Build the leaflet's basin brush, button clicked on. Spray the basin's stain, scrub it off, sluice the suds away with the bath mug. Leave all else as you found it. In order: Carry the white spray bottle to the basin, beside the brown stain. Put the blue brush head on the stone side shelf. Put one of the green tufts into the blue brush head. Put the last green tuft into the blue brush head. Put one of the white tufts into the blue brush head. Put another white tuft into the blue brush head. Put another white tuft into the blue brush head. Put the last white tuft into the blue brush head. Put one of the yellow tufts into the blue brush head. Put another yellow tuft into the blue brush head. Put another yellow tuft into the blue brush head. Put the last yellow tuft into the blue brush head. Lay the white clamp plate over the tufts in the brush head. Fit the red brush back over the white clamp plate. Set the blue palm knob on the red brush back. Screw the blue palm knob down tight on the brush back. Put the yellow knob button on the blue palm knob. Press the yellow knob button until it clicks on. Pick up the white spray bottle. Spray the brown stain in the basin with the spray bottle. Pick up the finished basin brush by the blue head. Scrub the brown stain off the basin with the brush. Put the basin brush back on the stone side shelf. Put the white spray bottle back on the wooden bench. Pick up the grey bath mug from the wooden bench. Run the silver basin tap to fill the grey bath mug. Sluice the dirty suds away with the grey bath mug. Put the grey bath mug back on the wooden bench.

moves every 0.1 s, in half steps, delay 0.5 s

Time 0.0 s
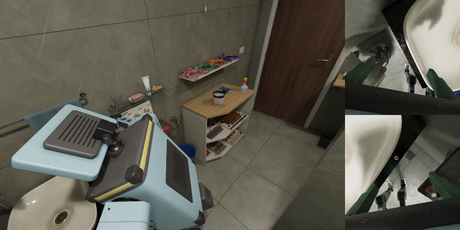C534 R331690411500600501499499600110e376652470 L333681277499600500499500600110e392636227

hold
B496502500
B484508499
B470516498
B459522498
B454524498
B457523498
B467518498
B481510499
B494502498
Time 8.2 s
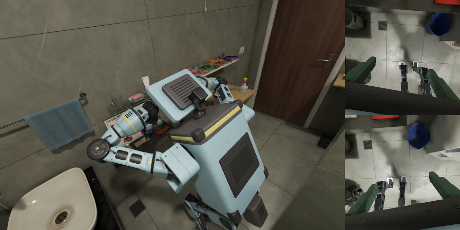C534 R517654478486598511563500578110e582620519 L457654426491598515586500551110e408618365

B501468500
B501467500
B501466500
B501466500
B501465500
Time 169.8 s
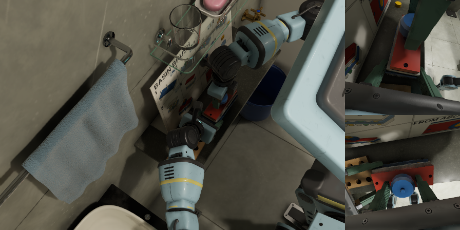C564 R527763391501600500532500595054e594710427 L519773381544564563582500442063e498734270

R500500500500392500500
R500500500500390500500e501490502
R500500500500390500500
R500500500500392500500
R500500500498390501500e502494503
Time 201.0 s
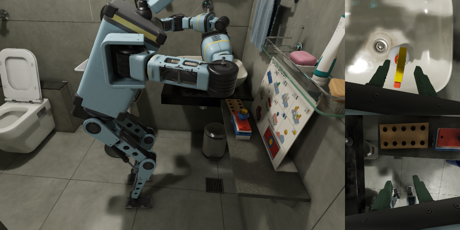C535 R555615483520598503518500402044e541571405 L585618594511597523592499462052e513571619

hold
hold
hold
hold
L497472494501512494500e490484512
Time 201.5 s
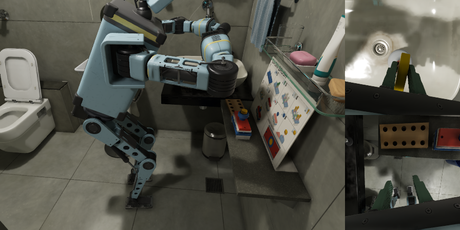C535 R555615483520598503518500402044e541571405 L586625595510597524593500464021e513574618

L492446487500524486500e478472526
L489436479501536480500
L484444474500544476500
L484448472500550474500
L481456470501550478500
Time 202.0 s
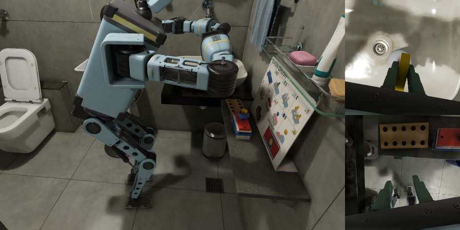C535 R555615483520598503518500402044e541571405 L586624595510597524593500463021e512573619

L481462466503552477500
L479466465503554477500
L477472465501552482500e455492527
L477474465502552484500
L477478465502554484500
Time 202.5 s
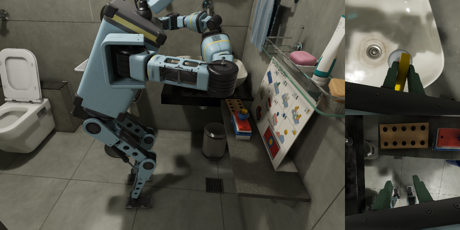C535 R555615483520598504518500402044e541571405 L582609589538591515570483431021e501569629

L475484465502554484500
L473486466502554486500
R499500504502498500540 L471490466502556488500
R497502521510490502540 L469492466502556488500
R492506540521480505540 L469496466500556488500
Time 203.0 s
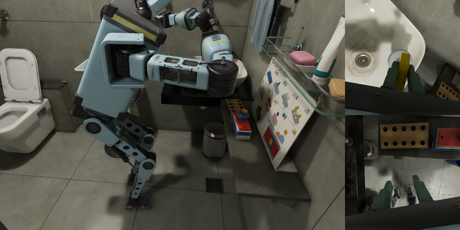C535 R555615483520598504518500402044e541571405 L576601579557582493524476406021e489568637

R488508556529472508537 L467498469500556488500
R486510567536466509500 L465500471499558490500
R487508573540464510500 L464504473499558490500
R484508571538464511500 L466506475499556490500e492504503
R484506569538464509500 L465506479497556490500e498504500
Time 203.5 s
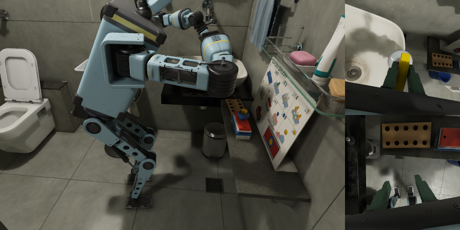C535 R554615486519598510523505403066e541573405 L568599570556575465472478407021e480570640

R484504569540464508500 L461508482495556493500e500510500
R482504569540464510500 L459510482495558493500e508514497
R482506567538464511500 L459512484493558493500e515516494
R483504565538466509500 L460512488493556493500e515518494
R481504565538466509500 L458514492491556491500e515516494
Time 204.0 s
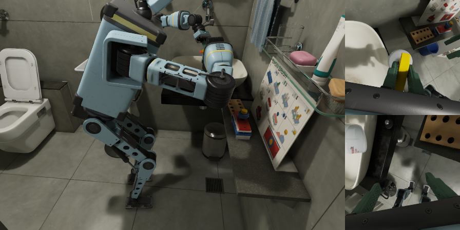C535 R551618504501590544550538422096e540585406 L559600563536570439427481435021e477572641

R481502565540464508500 L457514496489558492500e521516491
R481504563540464508500 L455516499489558494500e525518488
R481504562538464509500 L456514503487556494500e523518489
R481502562538464509500 L456516507485554494500e521518489
R481504562538464509500 L457516510483554494500
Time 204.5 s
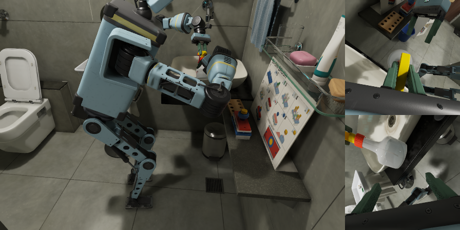C535 R546619522475568569565565460096e538599414 L548603559504565425403484482021e481576640

R483502559538464509500 L457516512483554494500
R482502557538464509500 L464512514485548494500
R484504555536466509500 L470510513487538496500
R485504547531472507500 L481506509491522497500
R487502536525478504500
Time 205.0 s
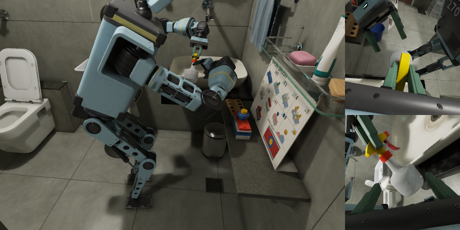C535 R541619539445537575564576509096e535613435 L536607559467557425407491535021e487581636

R493502519514488502500 L500498500498500500500
hold
hold
R502500500
hold
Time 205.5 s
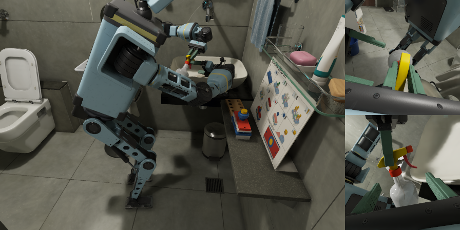C535 R537620553422509562548571551096e530612462 L528610562445552435424500564021e490584634

R497500505
R482502517
R468504531
R459504538e490504516
R457504537
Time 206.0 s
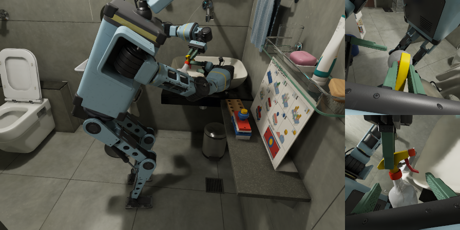C535 R536620555420506559546569555096e530611464 L528610562445552434423500564021e490584634

R458502531
R463502526
R478502517
R493502507
hold
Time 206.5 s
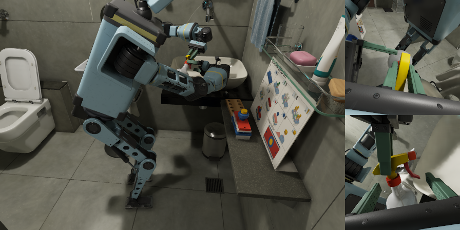C535 R529621561420506559546569555096e528613468 L528610562445552434423500564021e490584634

R500500498500498500484
hold
R500498500500500500500
hold
R500498498500500500477
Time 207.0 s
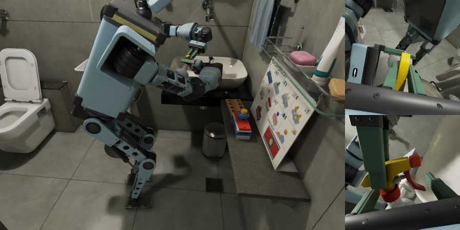C535 R523621566420506560546569555096e526614469 L528610562445552434423500564021e490584634

R495494495
R493488491
hold
R497494496500500500518
R501500504
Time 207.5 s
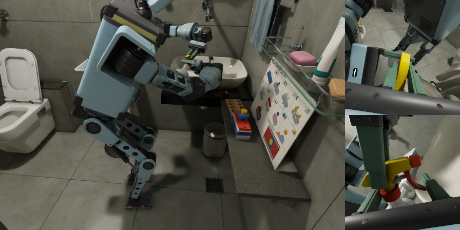C535 R523621566420507559546569555076e526614469 L528610562445551434423500564021e490584634

R505506507
hold
R502500500502500500477
R497496494
R493490491
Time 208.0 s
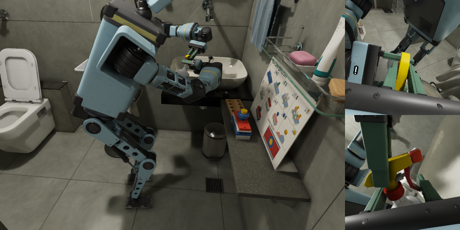C535 R522621565420507560547570554075e526615467 L528609562445550434423501564021e490584634

R495492495
R498496498500498502519
R503502504 L500502502
R507506507500500500500
R507506507
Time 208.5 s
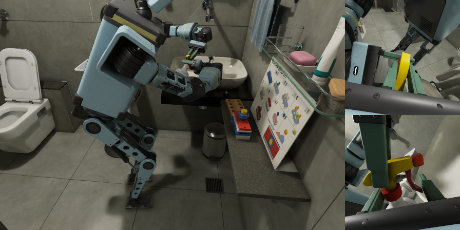C535 R522621565420507559547569555061e526616467 L529610562445552434423500564021e490584634

R505502503498500500494
R495494495
R491490491500500500481
R495494493
R497496496500500500535
